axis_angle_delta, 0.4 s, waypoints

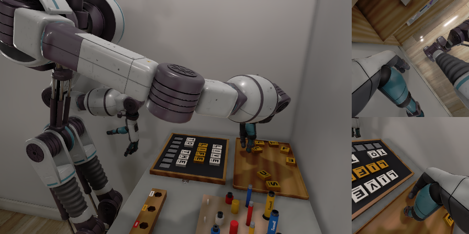R 688 118 888, -1 -11 -99, -35 93 -9, 12, tips 22 35 153, 23 81 155, 9 54 93. L 62 233 768, -77 10 -63, -63 -2 78, 119, tips 21 14 152, 30 -130 154, 6 -130 154. Base. Camera 603 -848 1374, -20 91 -36, 98 22 1

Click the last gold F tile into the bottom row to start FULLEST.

right position: 10.3 5.1 -0.2; rotation: 0.05 -0.13 -0.99 27.6; gripper: 1.3; thumb: 0.0 0.0 0.0; index: 0.0 0.0 0.0; middle: -0.1 0.0 0.0
left position: 0.0 0.0 0.0; rotation: -0.68 0.60 0.42 0.1; thumb: 0.0 0.0 0.0; middle: 0.0 0.0 0.0
base: 0.0 0.0 0.0
